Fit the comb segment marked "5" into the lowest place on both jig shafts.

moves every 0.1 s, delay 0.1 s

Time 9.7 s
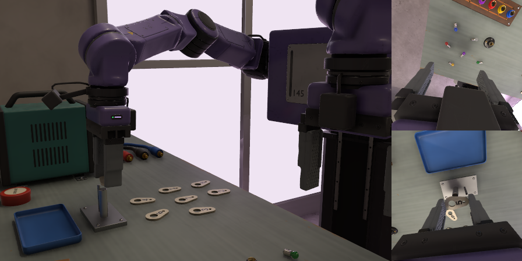C512 R457554410496600497450500586049e496489486 L541542356500600500436500577094e595448408

R496506501
R499505500
R499505500
R500506500
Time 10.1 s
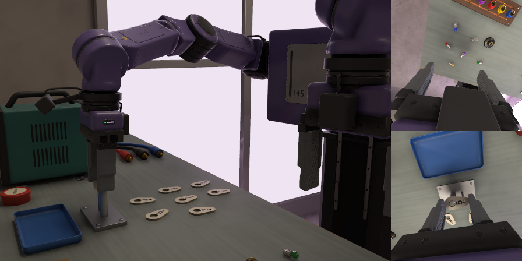C512 R455556410495600497450500587049e496491486 L541542356500600500436500577094e595448408

R500506500
R500505500
hold
hold
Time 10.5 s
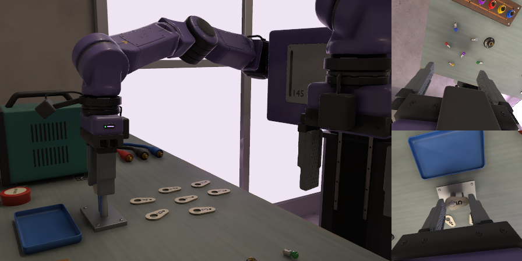C512 R455558410495600497450500587049e496492485 L541542356500600500436500577094e595448408

hold
R500506500
R500512500
R500519500
R500522500
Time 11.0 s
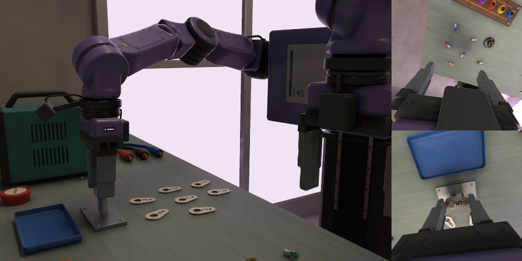C512 R455560410496600497450500587049e496493485 L541542356500600500436500577094e595448408

R500522500
R500520500
R500516500
R500512500
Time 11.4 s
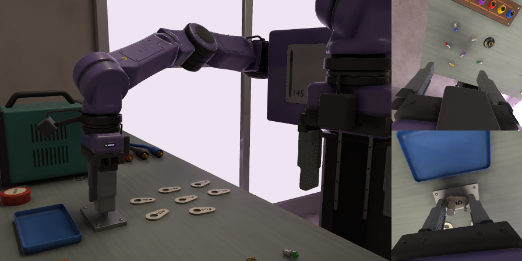C512 R455566410495600497450500587049e495497485 L541542356500600500436500577094e595448408

R500507500
hold
hold
hold
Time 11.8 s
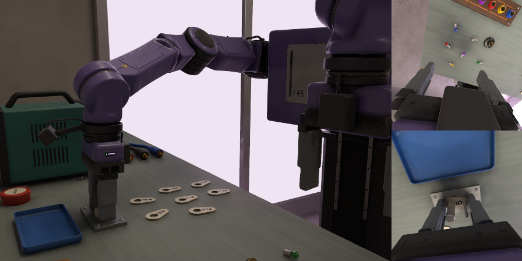C512 R455569410496600497450500587049e495498484 L541542356500600500436500577094e595448408

hold
R500499500500500500511
hold
hold
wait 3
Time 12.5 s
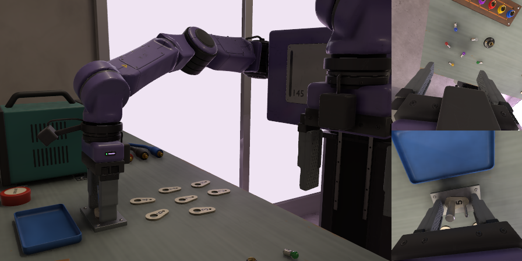C512 R455569410495600497450500587060e495498485 L541542356500600500436500577094e595448408

R500494500
R500482500
R500464500
R500445501
R501435501500500500534e507468501
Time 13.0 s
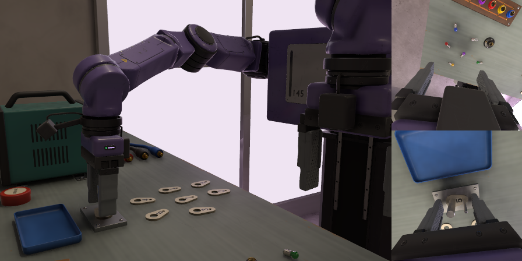C512 R455565410495600497450500587060e495496485 L541542356500600500436500577094e595448408

R501434501
R501446501
R501466500
hold
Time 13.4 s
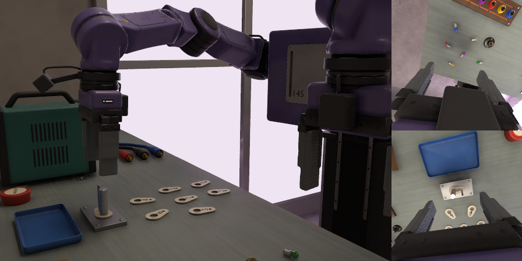C512 R455546410495600497450500587094e497487485 L541542356500600500436500577094e595448408

hold
hold
hold
hold
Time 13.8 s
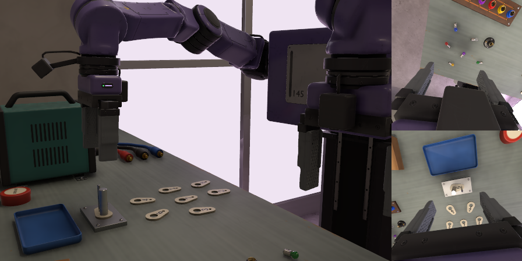C512 R455542410495600497450500587094e498486485 L541542356500600500436500577094e595448408

hold
hold
hold
hold
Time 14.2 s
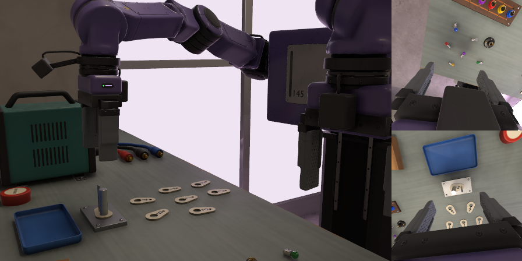C512 R455542410495600497450500587094e498486485 L541542356500600500436500577094e595448408

hold
hold
hold
hold
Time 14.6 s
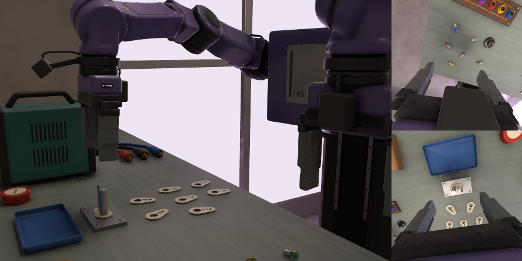C512 R455542410495600497450500587094e498486485 L541542356500600500436500577094e595448408

done
